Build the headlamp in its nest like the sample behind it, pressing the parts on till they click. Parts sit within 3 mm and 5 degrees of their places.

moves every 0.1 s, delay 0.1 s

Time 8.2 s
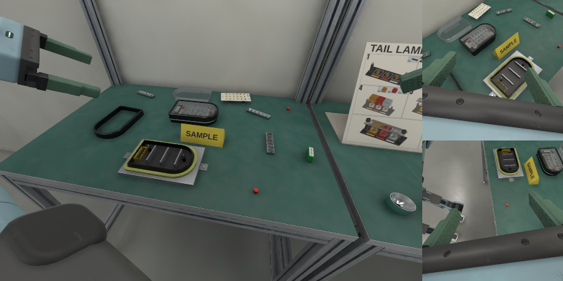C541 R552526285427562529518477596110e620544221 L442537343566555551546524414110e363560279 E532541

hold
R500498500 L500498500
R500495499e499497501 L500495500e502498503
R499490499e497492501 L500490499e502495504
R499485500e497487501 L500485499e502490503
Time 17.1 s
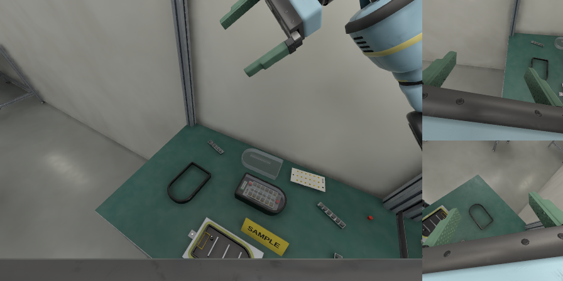C546 R513532343421561501466455583110e599549304 L391542326529555578584524452110e358566231 E500546

R495503522520500500500e502501499
R496502523523500499500e502501499
R496500524525499498500e502500499
R496500525526499497500e502501499
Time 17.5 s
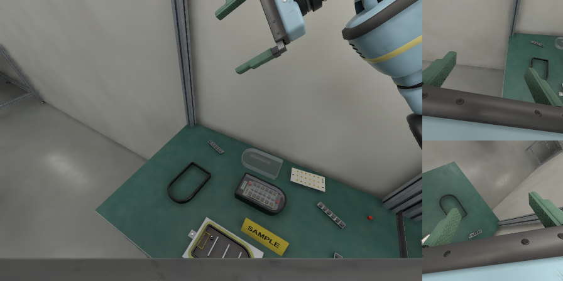C546 R510533352421558519466432565110e599549304 L391542326529555578584524452110e358566231 E500546

R496498525529498496500e502501499
R497495525531498495500e503501499
R498494525533498494500e503502499
R498492523535497492500e503502499
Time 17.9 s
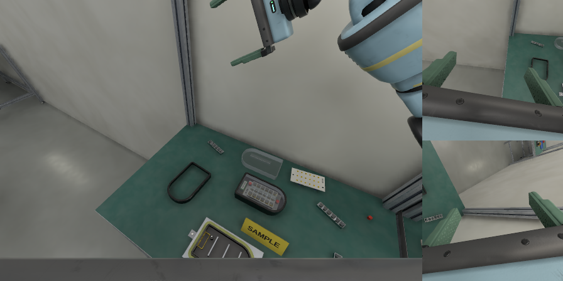C546 R509532364423550541460413530110e600549303 L391542326529555578584524452110e358566231 E500546

R498489521537497490500e502501499
R498489519538497488500e502501499
R497487515539496486500e503501498
R496485512541496484500e503501498
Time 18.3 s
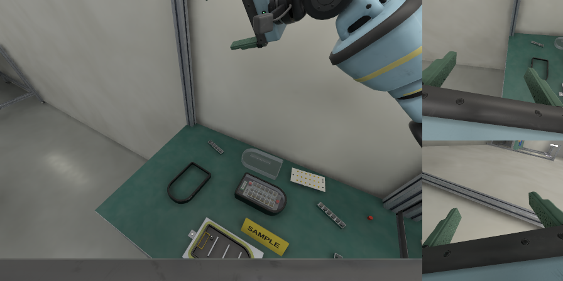C546 R508527374428530562444421473110e602550302 L391542326529555578584524452110e358566231 E500546

R495485508543496482500e503502498
R494485503544496481500e504502498
R493484497545496480500e505502498
R491485492546496478500e504503498
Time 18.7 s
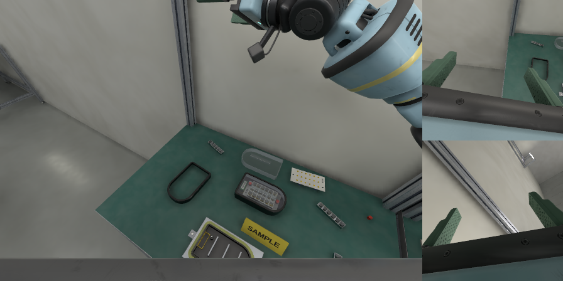C546 R506522377429509569433464435110e603551302 L391542326529555578584524452110e358566232 E500546

R489487486547496477500
R487491481548496477500
R485496476549496476500
R484500471550496476500
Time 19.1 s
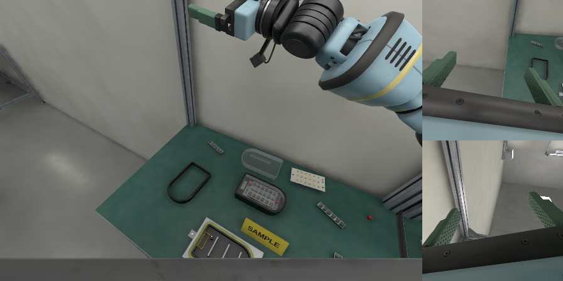C546 R500516370422484561440547435110e605551300 L391542326529555578584524452110e358566232 E500546

R483503465551495477500
R482511461551495478500
R483517458551494479500
R484523455552492479500
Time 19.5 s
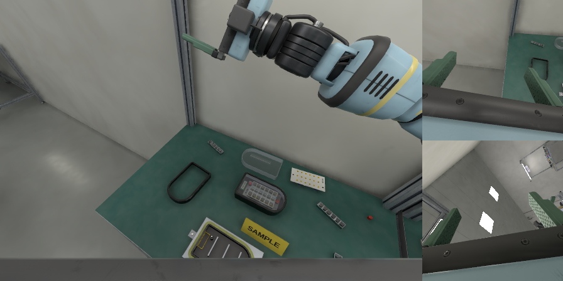C546 R492519354411474538469595490110e607553299 L391542326529555578584524452110e358566231 E500546

R486529453552490480500e506500497
R489536452552489482500e506500497
R493542452551487484500e505501496
R497546452551485485500e505501496
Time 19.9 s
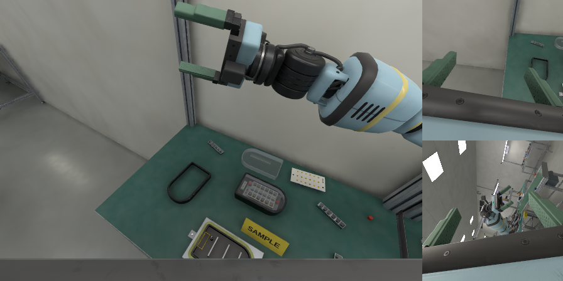C546 R487533333401485506491579561110e610554297 L391542326529555578584524452110e358566231 E500546

R502551454549482486500e505501497
R507556457547480487500e505502497
R512557460546478489500e505500497
R517559462544476490500e504500497
